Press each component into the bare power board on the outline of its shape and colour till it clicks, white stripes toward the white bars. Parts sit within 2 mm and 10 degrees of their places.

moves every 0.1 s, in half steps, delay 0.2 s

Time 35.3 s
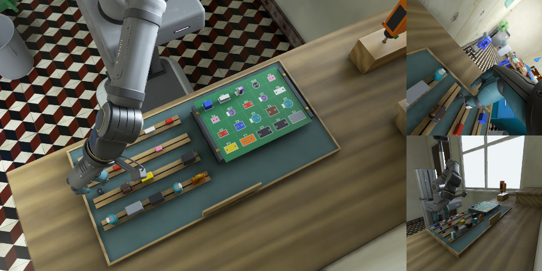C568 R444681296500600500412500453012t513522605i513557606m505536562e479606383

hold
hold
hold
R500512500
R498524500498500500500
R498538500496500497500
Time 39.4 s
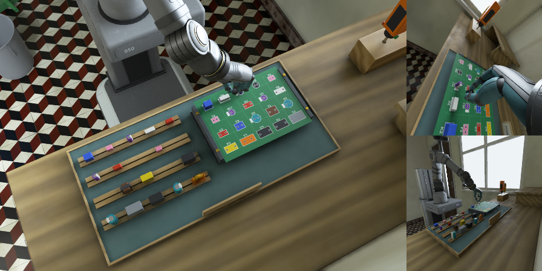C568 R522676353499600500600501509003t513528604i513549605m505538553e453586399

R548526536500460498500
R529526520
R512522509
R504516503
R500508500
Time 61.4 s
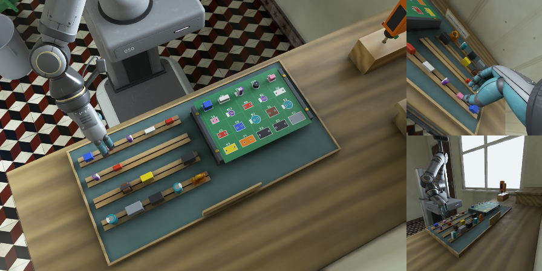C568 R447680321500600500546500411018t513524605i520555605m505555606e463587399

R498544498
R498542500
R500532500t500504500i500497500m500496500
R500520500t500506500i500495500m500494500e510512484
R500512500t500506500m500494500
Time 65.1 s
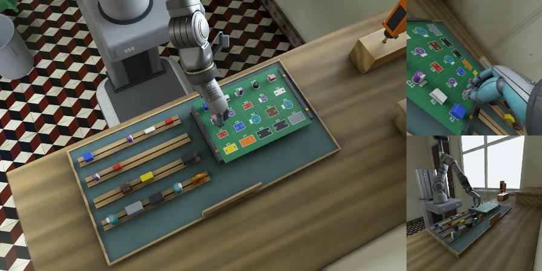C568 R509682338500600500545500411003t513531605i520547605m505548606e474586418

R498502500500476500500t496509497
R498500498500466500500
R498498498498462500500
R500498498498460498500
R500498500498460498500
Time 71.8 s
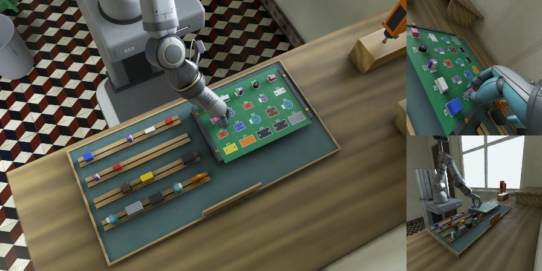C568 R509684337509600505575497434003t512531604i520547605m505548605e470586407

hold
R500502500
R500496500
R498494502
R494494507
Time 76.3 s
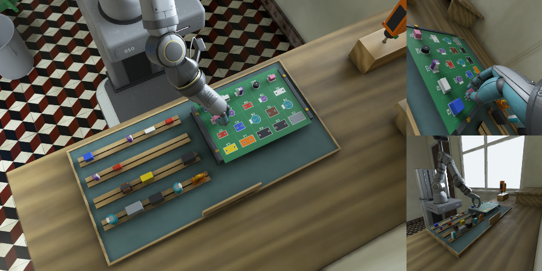C568 R509684339509599505575497434004t512531604i520547604m505548605e468586408

Rt499511497i499496499m500492497
Rt499512496m500491496
hold
Ri499495498
R498502500
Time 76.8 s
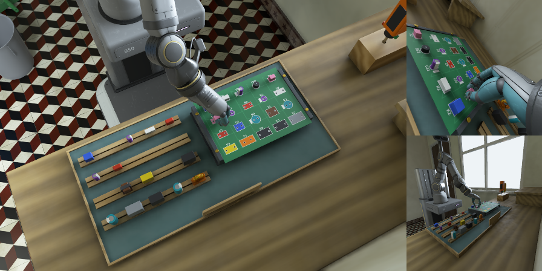C568 R509684339509599505575497434003t513532604i520547605m506548605e469586407

R498496500
R496494497
R495494497
R493494496t498508498i500498500m499493497
R495498497
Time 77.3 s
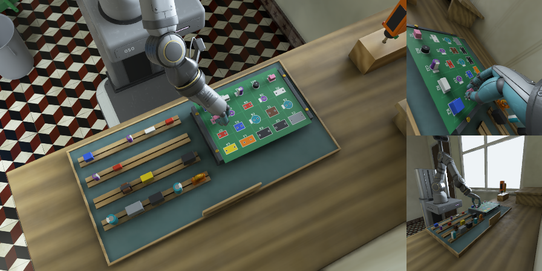C568 R509683339509600505575497434003t513532604i520547605m506548605e468586408

R496502497t498508497
R498506498
R500506498
R500508500
hold
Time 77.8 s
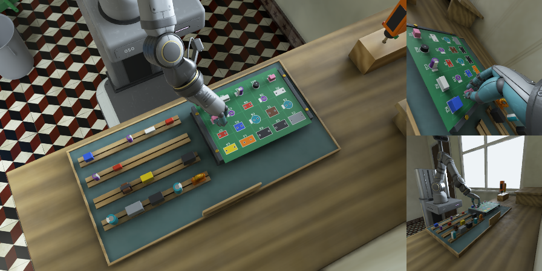C568 R508683338509600505575497434004t512531605i520547605m505548606e468586408

Rt499509497
Rt499511497i499498499m499492497
Rt500512496i499497498m499492496
Rt500513496m500491496
hold
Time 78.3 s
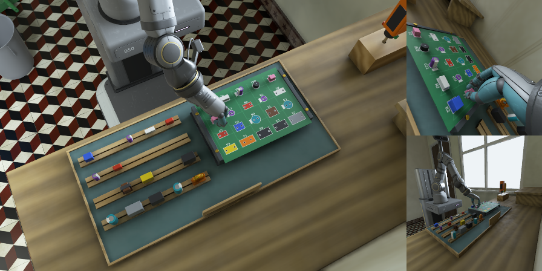C568 R508684338509600505575497434003t512531604i520546605m505548605e468586407

hold
R500500500m499492496
R500494500
R499492504
R499492506t499510496i499498499
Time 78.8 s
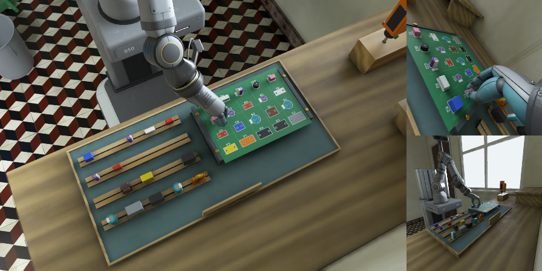C568 R508684338509600505575497434003t513531605i520546604m506548605e468586407

R499496506t498508497i499499500m500493497
R499500504
R500504502
R500506500
R500508498
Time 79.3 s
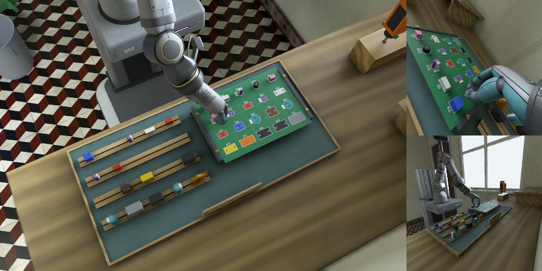C568 R508683339509600505575497434004t513531605i520547605m505548605e467585408

R500508498
hold
Rt498509497i500497499
Rt498511496m500492496
Rt499512496i499496499
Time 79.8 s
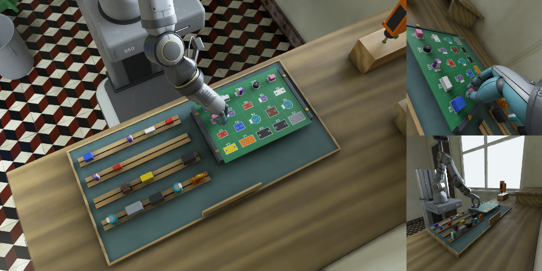C568 R508684339509599505575497434004t513531604i520547605m505548605e468586408

hold
hold
R498500500
R498494498498500500500
R501492494490508498500
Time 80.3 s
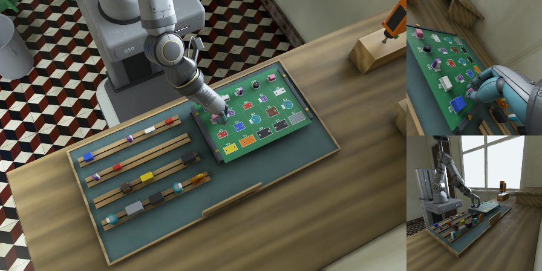C568 R508684339509599505575497434003t513531605i520546605m506548605e468586408

R502494490484518497500t498510496i500498499m499493497
R502498492486516497500t498508497i500499499
R499502496
R498504498
R498506500500502500500m500494497
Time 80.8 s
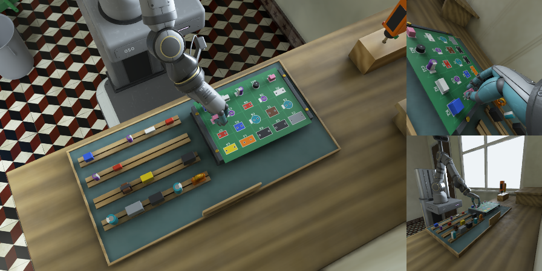C568 R509683338510599498570491429003t513531604i520547605m505548605e466585409

R498508500
R498510500
hold
R500506498t498510496m499493497
Rt498509497
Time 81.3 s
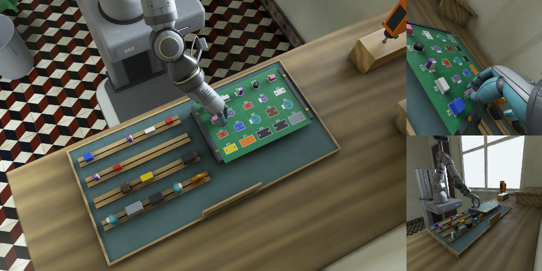C568 R508684338510599497569490428004t513531604i520547604m506548605e467585409

Rt498510497i499498500
Rt498511496i499497499m500492496
Rt499512496i499496499
Rm500491496
Rt499507498i500498499m500495498
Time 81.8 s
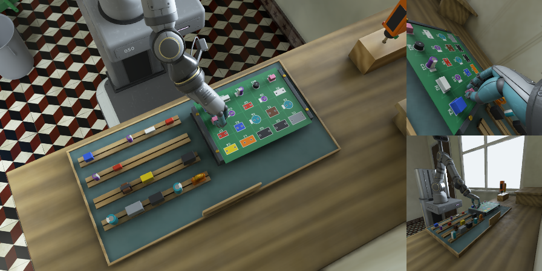C568 R509685338510599497569490428003t512532604i520547605m505548605e467585409

R500500498t500501500i500500499m500499500
Rt500499500i500501500m500501500
Rt500498500i500502500m500501500
R498500500t500498500i500502501m500502500
Rt500497500i500503500m500502500
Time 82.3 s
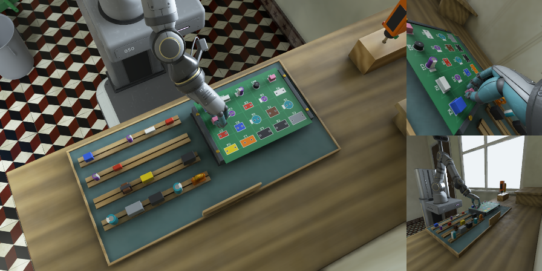C568 R509684338510599497569491428005t513531605i520547605m505549606e467585409

R498496500t499496500i500504500m499503499
R500486498t499496500
R503476496501500504500
R509474488505498513500m501500500
R512480480508498520500t500499500
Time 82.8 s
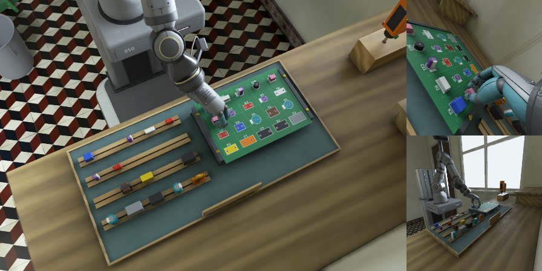C568 R509684338510599497569491428013t512527604i520552605m505553605e466585409

R513490476507500518500
R510502482
R504512489
R501520496
R498526500
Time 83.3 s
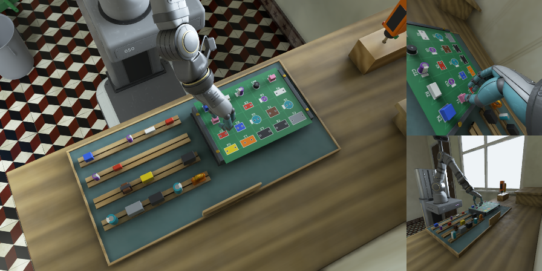C568 R511681335500600500570500428014t512526604i520552605m506553605e469586409

R498530502
R498530500t500498501
hold
hold
Rt498495503
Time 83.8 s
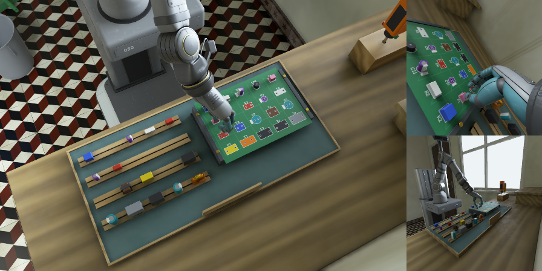C568 R510682335500600500569500428011t514529603i520552605m506553605e470586408

Rt498494503
R504526499t497493503
R504512499t497492503
R505494497498500500500t497491503
R489480494498510500500t497491503
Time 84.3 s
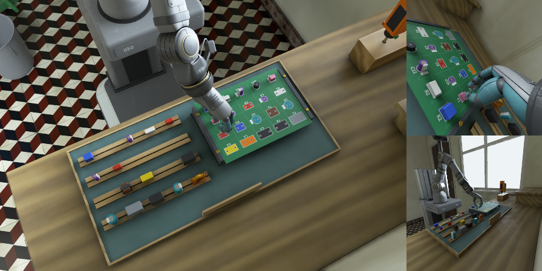C568 R510682335500600501569501428011t514529603i520552605m506553605e470586408

R465468493498526500500t497491502
R442464492498550500500t499496501
R432472492500570500500t501502499i500501500m500501500e509490555
R431482490500584500500i500502500m500502500
R429486487498592502500
